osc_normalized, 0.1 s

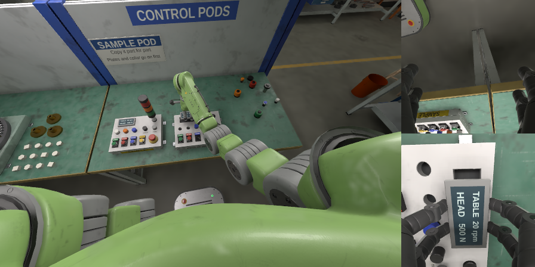R 593 -21 93, -1 0 -100, 100 -5 -1, 46, tips 18 -31 146, 18 32 146, -18 31 146, -18 -31 146. L 151 576 124, 31 -9 -95, 28 96 0, 126, tips 18 74 147, 18 -74 147, -18 -74 147, -18 74 147. Base. Head -10 62. Camera 96 -8 773, 46 -8 -88, -18 -98 0

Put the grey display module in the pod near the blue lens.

[-0.002, 0.013, -0.009, 0.000, 0.000, 0.000, 0.50, 0.000, 0.000, 0.000, 0.000, 0.000, 0.000, 0.000, 0.000, 0.000, 0.000, 0.000, 0.000, 0.000, 0.000, 0.000, 0.000, 0.000, 0.000, -1.00, 0.000, 0.000, 0.000, 0.000, 0.000, 0.000, 0.000, 0.000, 0.000, 0.000, 0.000, 0.000, 0.000, 0.000, 0.000, 0.000, 0.000]
